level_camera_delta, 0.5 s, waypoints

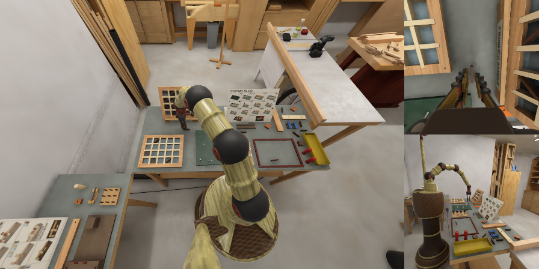R -148 968 637, 0 100 0, 1 0 100, 17. Base. Camera 1890, 0 87 50, 100 0 0

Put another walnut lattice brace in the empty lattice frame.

R512536500500500500500 B500500500
